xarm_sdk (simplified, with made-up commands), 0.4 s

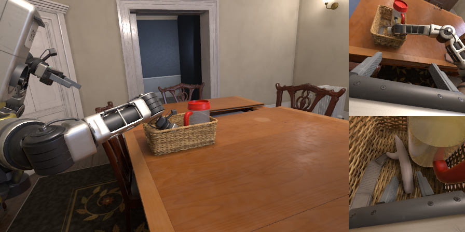R 692 -233 115, 59 -36 -72, -39 -91 13, 42. L 352 77 446, 42 -72 -56, -80 -58 15, 110. Camera -187 -661 506, 86 44 -26, 44 -89 -7
right.set_servo_cartesian([691.9, -232.6, 115.1, 169.8, -42.9, -16.4])
right.set_gripper_position(326)
left.set_servo_cartesian([352.4, 77.5, 446.2, 165.0, -54.9, -41.7])
left.set_gripper_position(850)

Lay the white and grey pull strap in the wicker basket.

right.set_servo_cartesian([688.2, -229.9, 139.6, 169.9, -42.9, -16.4])
left.set_servo_cartesian([352.4, 77.5, 446.3, 165.0, -54.9, -41.7])
